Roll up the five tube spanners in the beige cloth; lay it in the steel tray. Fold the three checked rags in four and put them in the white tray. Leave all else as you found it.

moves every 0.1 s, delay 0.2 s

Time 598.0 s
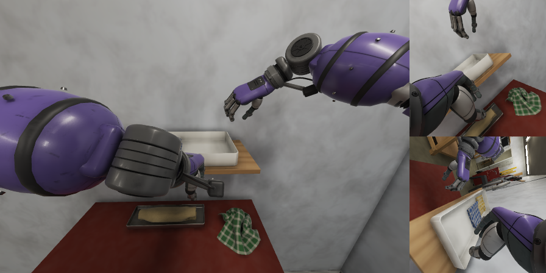C520 R528523363489579560402500481030t515524624i521569626m504569625r488570622e590510283 L494563320505597523478524405028t515475625i521432625m504432625r487431622e411509284 E500520

L511545502499508500500e507529513
L512545502499508500500e507529512
L511547503499508500500e508530511
L512546506499509500500e508530510
L512544511498509501500e509527508
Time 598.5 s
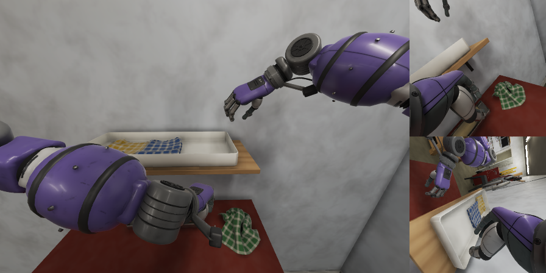C520 R528523363489579560402500481030t515524624i521569626m504569625r488570622e590510283 L499584320507598520466521408028t515475625i521432625m504432625r487431622e415523292 E500520

L511543514498508501500e510525507
L512541519498509501500e512523506
L512540522498509501500e513521506
L512539524498509501500e516519507
L511539524498509501500e519518507
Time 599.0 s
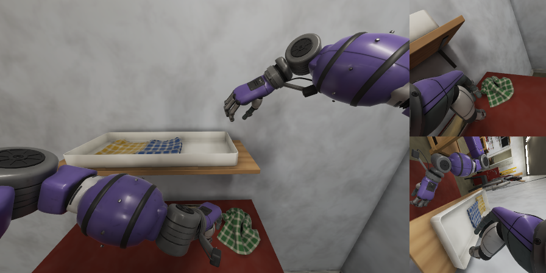C520 R528523363489580560402500481030t515524624i521569626m504569625r488570622e590510283 L506610326508599515450517415028t515475625i521432625m504432625r487431622e420537296 E500520

L511539526498508501500
L511537527498507501500
L511538527498506502500
L510536528498506502500
L508529524499504501500
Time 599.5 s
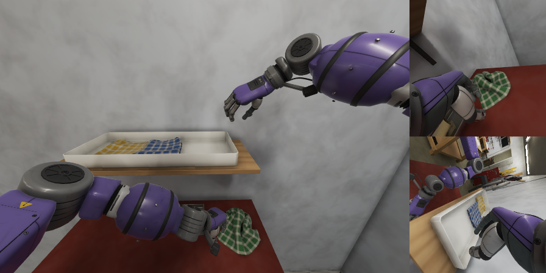C520 R528523363489580560402500481030t515524624i521569626m504569625r488570622e590510283 L512631339508599509437512423028t515475625i521432625m504432625r487431622e431547300 E500520

L506520518499503500500
L503511509500501500500e510510499
Le500506499
hold
hold
